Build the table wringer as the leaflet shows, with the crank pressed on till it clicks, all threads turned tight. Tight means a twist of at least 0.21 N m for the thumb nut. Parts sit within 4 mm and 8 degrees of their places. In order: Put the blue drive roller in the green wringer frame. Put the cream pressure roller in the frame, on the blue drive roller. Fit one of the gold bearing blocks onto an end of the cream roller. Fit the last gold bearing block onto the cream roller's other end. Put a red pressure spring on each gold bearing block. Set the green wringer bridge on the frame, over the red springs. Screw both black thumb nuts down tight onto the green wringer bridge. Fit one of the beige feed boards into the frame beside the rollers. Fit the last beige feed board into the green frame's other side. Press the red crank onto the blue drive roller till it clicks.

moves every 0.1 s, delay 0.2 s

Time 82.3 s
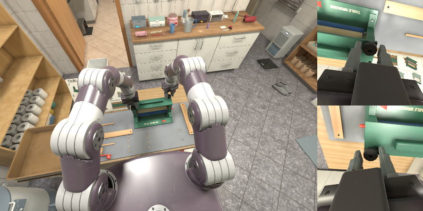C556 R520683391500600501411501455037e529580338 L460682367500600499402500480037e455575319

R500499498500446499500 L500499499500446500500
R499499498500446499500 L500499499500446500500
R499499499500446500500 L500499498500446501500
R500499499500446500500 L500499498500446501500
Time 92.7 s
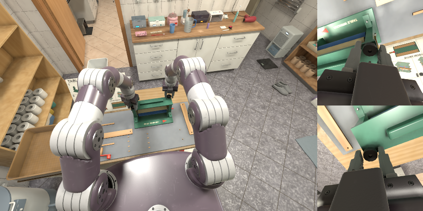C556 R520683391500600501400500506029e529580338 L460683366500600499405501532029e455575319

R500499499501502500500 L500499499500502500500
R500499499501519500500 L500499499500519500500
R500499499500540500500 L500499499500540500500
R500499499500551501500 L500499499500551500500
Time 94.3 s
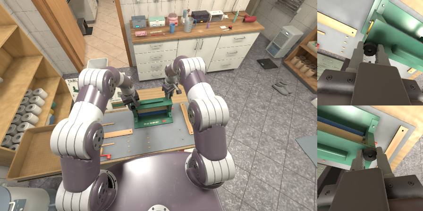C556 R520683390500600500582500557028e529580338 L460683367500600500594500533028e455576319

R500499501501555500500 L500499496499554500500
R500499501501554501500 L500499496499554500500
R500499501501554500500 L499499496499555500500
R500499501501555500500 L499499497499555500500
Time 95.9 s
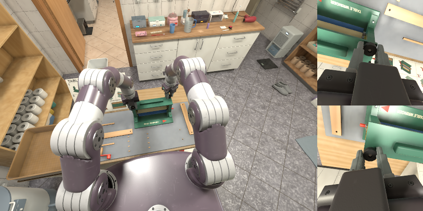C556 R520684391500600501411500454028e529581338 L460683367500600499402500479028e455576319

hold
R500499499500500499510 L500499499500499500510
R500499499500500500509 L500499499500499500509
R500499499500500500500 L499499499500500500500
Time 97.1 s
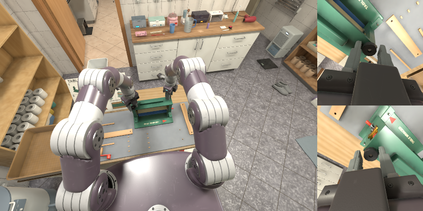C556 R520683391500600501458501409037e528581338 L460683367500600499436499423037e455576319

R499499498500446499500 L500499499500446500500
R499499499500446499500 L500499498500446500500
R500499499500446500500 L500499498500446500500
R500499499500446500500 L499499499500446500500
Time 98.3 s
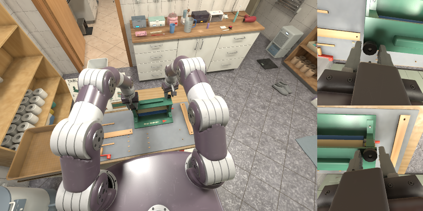C556 R520684391500600501589499546037e529580338 L460683367500600499598500521037e455576319

R499499498500445499500 L499499499500446500500
R500499499500445500500 L499499498500445500500
R500499499500446500500 L500499498500445500500
R500499499500446499500 L500499499500446500500
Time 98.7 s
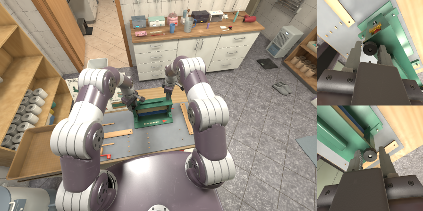C556 R520684391500600501526499597037e528580338 L460683367500600499551501586037e455576319

R500498498500446499500 L500499499500446500500
R500498498500446500500 L500499499500446500500
R500499499500446500500 L500499499500446500500
R500499499500446499500 L500499499500446501500
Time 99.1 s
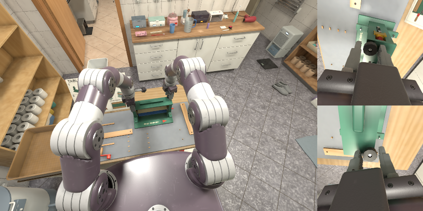C556 R520683391500600501447499585037e528580338 L460683367500600499471501596037e455576319

R499499499500446499500 L500499498500446501500
R499499499500454500500 L500499498500454500500
R500499498500476500500 L499499499500476500500
R500499498501493500500 L499500499501493500500
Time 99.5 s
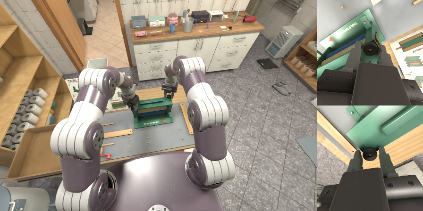C556 R520683391501600501402500520037e528581338 L460683366500600498410501545037e455576319

R500499499
R500499499500501500463 L500499498500500500463
hold
hold
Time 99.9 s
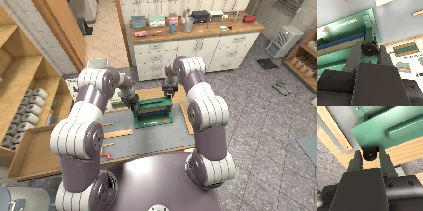C556 R520683391500600501400500506037e528580338 L460683366500600499405501532037e455576319

hold
R500499499500508500500 L500499499500509500500
R500499499500529501500 L500499499500530500500
R500499499500547501500 L501499499500547500500
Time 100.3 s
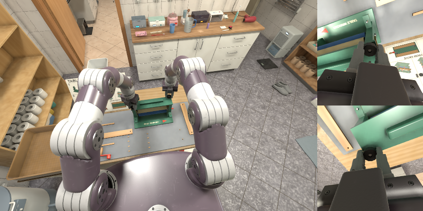C556 R520683391500600501400500509027e528580338 L460683366500600499406501534027e455576319

R499499499500553501500 L501499499500553500500
R499499499501554501500 L501499499500555500500
R499499499501554501500 L501499499500555500500
R499499499501555501500 L501499498500554499500
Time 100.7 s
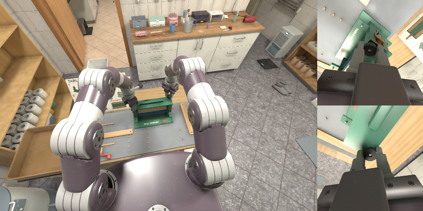C556 R520683391501600501429500570027e529581338 L460683367500600499449501586027e455576319

R499499499501554501500 L501499498500554499500
R499499499501554502500 L502499498500555500500
R499499500501555502500 L502499497500554500500
R499499500501555501500 L501499497500554499500
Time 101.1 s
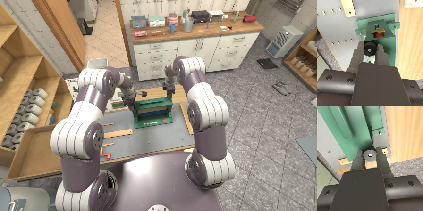C556 R520684390501600500503500600027e529581338 L459683367500600499530501595027e455576319

R499499500501554501500 L501499497499554499500
R499499500502554501500 L501499497499554500500
R499499500502554501500 L501499496499554500500
R499499501501554500500 L500499496499554500500
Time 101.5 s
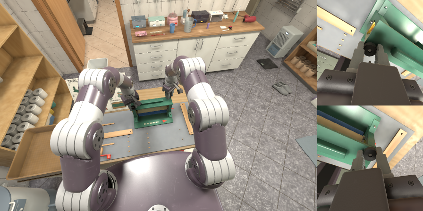C556 R520684390500600500576500565027e529581338 L460683367500600499590500543027e455576319

R499499501501555500500 L500499496499555500500
R500499501502555500500 L500499496499555500500
R500499501502554500500 L500499496499554500500
R500499501501554500500 L499499496500554500500
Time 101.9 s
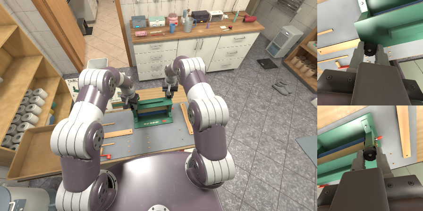C556 R520684390500600500599500487027e528581338 L460683367500600499593499462027e455576319

R500499501501554500500 L499499496500554500500
R500499501501554500500 L499499497499554501500
R500499500501555500500 L499499497499554501500
R501499500501554500500 L498499497500554500500
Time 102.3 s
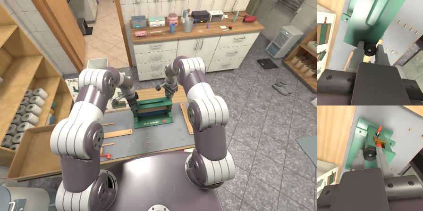C556 R520684390500600500558500419027e528581338 L460683367501600499535499406027e455576319

R501499500501554500500 L498499498500554500500
R501499500501554500500 L498499498500554500500
R501499500501555500500 L498499498500555501500
R501499499501554500500 L499499498500554501500
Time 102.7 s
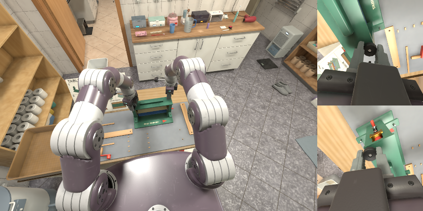C556 R520684391500600500479500402027e528581338 L460683367501600499455499411027e455576319

R500499499501554500500 L499499499500554500500
R500499499501546500500 L499499499500546500500
R500499499501525500500 L499499499500524500500
L499499499501507500500
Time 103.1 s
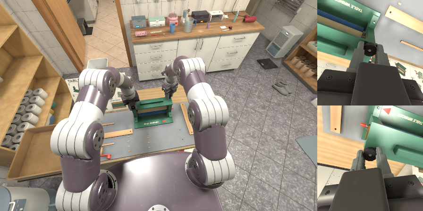C556 R520684391500600500415500448027e529581338 L460683366500600498404500472027e455576319

hold
hold
R500499499501500499510 L500499499500499500510
hold
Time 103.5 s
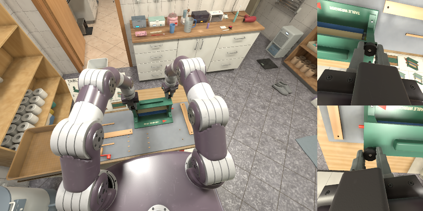C556 R520684391500600500409500459027e529581338 L460683366500600499401500485027e455576319

hold
hold
R500499499500491500500 L500499499500492500500
R500499499500470500500 L500499499500471500500
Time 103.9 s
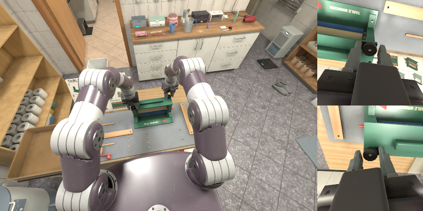C556 R520684391500600501409501460037e528581338 L460683367500600499401500484037e455576319

R500499499500453500500 L499499499500453500500
R500499498500447500500 L499499498500447500500
R500499498500446500500 L500499498500446500500
R500499499500446499500 L500499499500446501500
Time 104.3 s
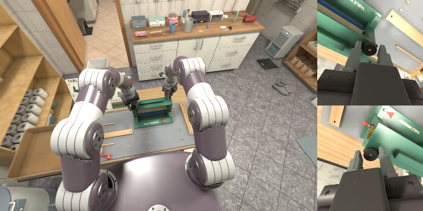C556 R520684391500600501440501420037e528581338 L460683367500600499421499438037e455576319

R500499499500446499500 L500499499500447501500
R500499499500446500500 L500499499500446500500
R500499498500446500500 L500499498500446500500
R500499498500445500500 L500499498500446500500
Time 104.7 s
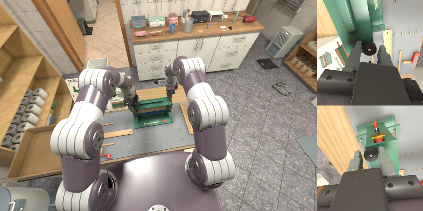C556 R520684391500600501518501402037e528581338 L460683367500600499491499400037e455576319

R499499499500445500500 L500499499500446500500
R499499499500446499500 L500499499500447500500
R500499499500446499500 L500499499500446500500
R500499499500447499500 L500499499500446500500
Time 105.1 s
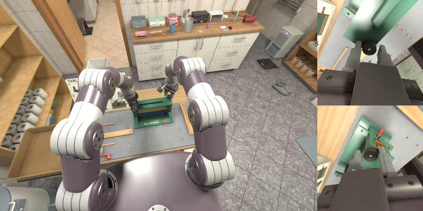C556 R520684391500600501585501448037e529581338 L460683367500600499568499426037e455576319

R500499499500446500500 L500499499500446500500
R500499498500446500500 L500499498500447500500
R500499498500455499500 L500499498500455500500
R500499498500475499500 L500499499500475500500
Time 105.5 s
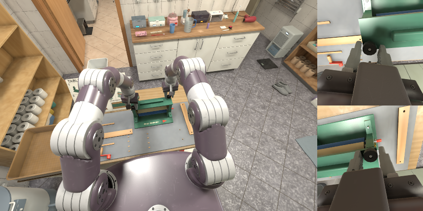C556 R520684391500600501596500527037e529581338 L460683367500600499600500499037e455576319

hold
hold
R500499499500501500463 L499500498500501500463
hold
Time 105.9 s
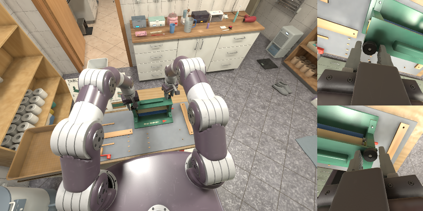C556 R520684391500600501583499556037e528581338 L460683367500600499595500531037e455576319

hold
hold
R500498499500508500500 L500499499500508500500
R500498499500529500500 L500499499500529500500
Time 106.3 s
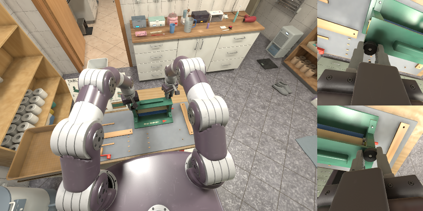C556 R520684391500600501583499556028e528581338 L460683367500600499595500530028e455576319

R500499499501547501500 L500499499500547500500
R500499499501553501500 L500499499500553500500
R500499499500554501500 L500499499500554500500
R499498499500555501500 L500499499500554500500
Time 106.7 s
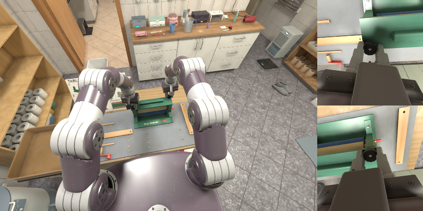C556 R520684391500600501600500509028e529581338 L460683367500600499598500481028e455576319

R499498499500555501500 L501499498500553500500
R499498499501554501500 L501499498500553500500
R499498499501545501500 L501499498500545499500
R499498499501524501500 L501499498500525499500
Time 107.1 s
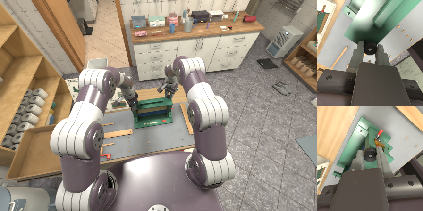C556 R520684390501600500574500432028e528581338 L460683366500600499553499415028e455576319

hold
hold
R499498499501507501500 L501499498500506500500
R499498499501513501500 L501499498500513500500
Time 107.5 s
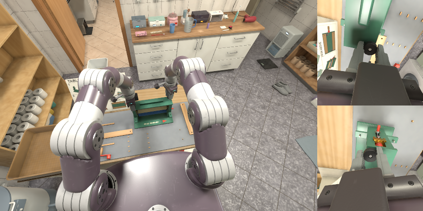C556 R520684390501600500549500413028e528581338 L460683367500600499523499403028e455576319

R499498499501515501500 L501499498500515500500
R499498500501516501500 L501499498500516499500
R499498500501516501500 L501499498500516499500
R499498500501516501500 L501499498500515500500
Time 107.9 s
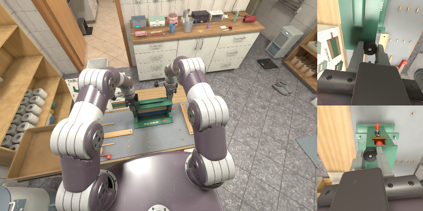C556 R520684390501600500531500405028e528581338 L460683367500600499505499400028e455576319

R499498500501516501500 L501499498500515500500
R499498500501516501500 L501499498500516500500
R499498500501516501500 L501499497500516500500
R499498500501516500500 L500499497499516500500
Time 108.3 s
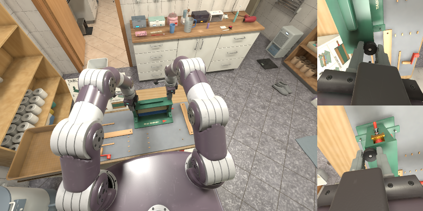C556 R520684390501600500507500400028e529581338 L460683367500600499481499402028e455576319

R499498500501515500500 L500499498499516500500
R499498500501515500500 L500499498499515500500
R499499500501512500500 L500499498500512500500
R499499500501508501500 L499499498500508499500
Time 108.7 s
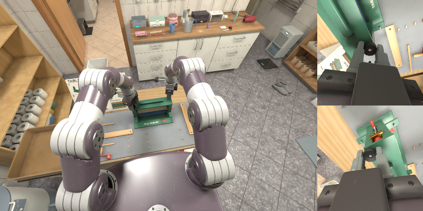C556 R520684390501600500484500401027e528581338 L460683367500600499458499409027e455576319

R500499499500498500500 L500499499500498500500
hold
hold
hold
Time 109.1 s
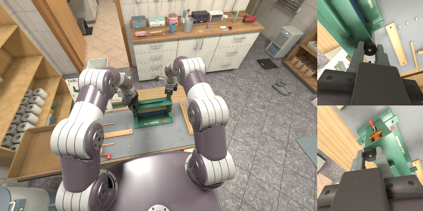C556 R520684391500600500478501402027e528581338 L460683367500600499453499412027e455576319

hold
L500499499500506500500
L500499499500513500500
L500499499500516500500
R500499499500500500500 L500499499500498500500
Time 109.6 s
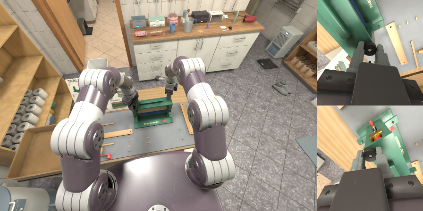C556 R520684391500600500479500402027e528581338 L460683367500600499448499414027e455576319

hold
hold
hold
hold
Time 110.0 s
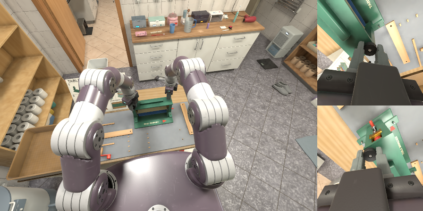C556 R520684391501600500479500402027e529581338 L460683367500600499447499415027e455576319

L500499499500502500500
L500499499500505500500
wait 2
R500499499500500500513 L500499499500502500513
hold
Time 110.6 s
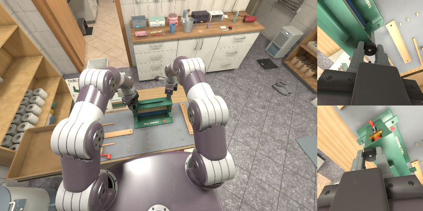C556 R520684391500600500479500402027e529581338 L460683367500600499444499417027e455576319

hold
hold
R500497498 L500498498
R500489498 L499491498
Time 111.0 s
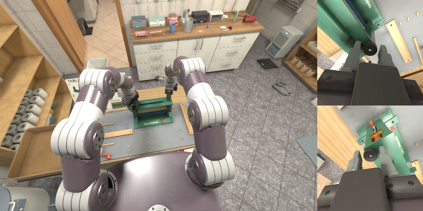C556 R520684391500600500479500402040e528581338 L460683367500600499443499418040e455576319

R502482496500498500500 L498484499500499500509
R509481489499491500503 L490483499500497500500
R517484482498482500506 L478486499501495500527
R526489474498473499500 L463490499501491500500
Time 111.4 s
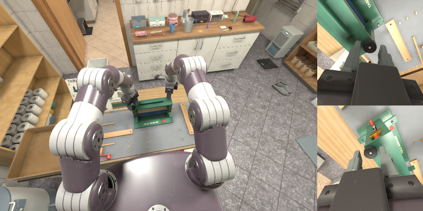C556 R520680390500600500480500402040e529578337 L460680367500600499443499418042e455574318

R532494469497466499503 L452493499500488500518
R532507469496463498500 L449494499500487500500
R530520472497462497500 L453494499501488500507
R529531475497462496500 L464496499501491501500
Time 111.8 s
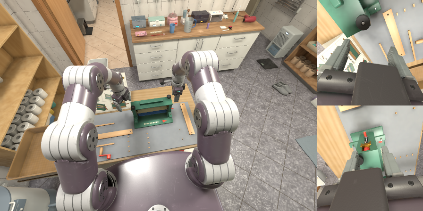C556 R531675380501600498518497402049e535569332 L445675367500600499454500411087e446571317

R527538477497462496504 L477497499500494501500
R527541478498462496500 L489498499
R527541478498462496503 L497499499
R526541477498462496500
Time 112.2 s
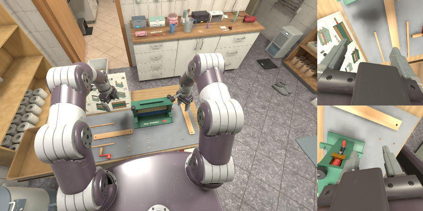C556 R544688369508600496569491428053e540573333 L429674367500600500467500406094e438570316

R525540478499462496500
R523537480499465496500
R520533483499470497500
R515524487499478497500
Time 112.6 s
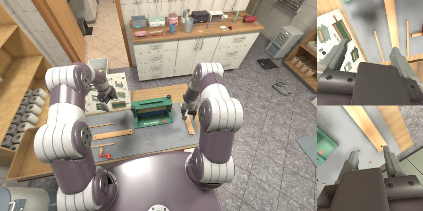C556 R555707359515599500597485478056e544585335 L428674367500600500468500405094e437570316

R509515491500485498503
R504506496
R501501499501498499500
hold
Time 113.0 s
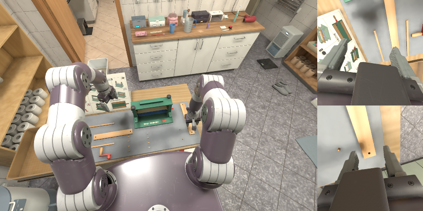C556 R561718354518598504597482514059e548595332 L428674367500600500468500405094e437570316

R500499499500500500500
hold
hold
hold
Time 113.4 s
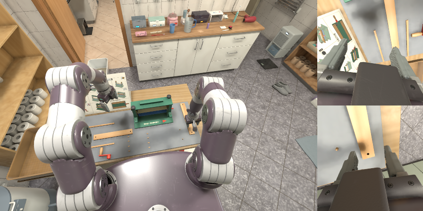C556 R562719354518598505597481516059e549595331 L428674367500600500468500405094e437570316

hold
L500499498
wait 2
R498508502499500503500
R497517506498500506500
R498526506498500507500
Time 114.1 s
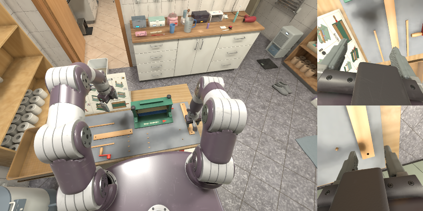C556 R562719354518598504597482516059e549595331 L428674367500600500468500405094e437570316

R498531504499500505500
R499526502
R499517500500500501500
R499507499
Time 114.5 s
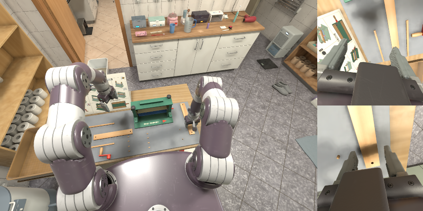C556 R561730356509600501598491516059e552604339 L428674367500600500468500405094e437570316

hold
R500500499
R500500499500500500460
R500500499500500500460
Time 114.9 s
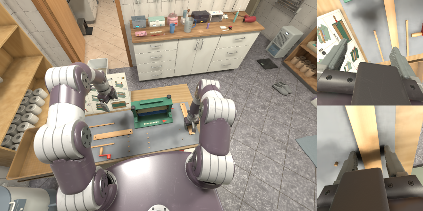C556 R561734357508600501598492516059e553609341 L428674367500600500468500405094e437570316

R500499499500500499460
R500499499501500499490
R500499499501500500490
R500499499500500500490
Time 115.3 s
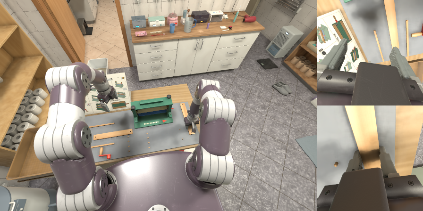C556 R561734356509600501598491516039e553609341 L428674367500600500468500405094e437570316

hold
hold
hold
hold
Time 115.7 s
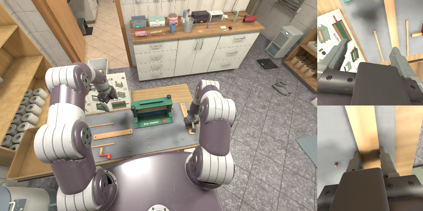C556 R561734357509600501598491516039e553609340 L428674367500600500468500405094e437570316

hold
R499490499
R497481498500501500500
R487476495500507501500
R475475492501513502500
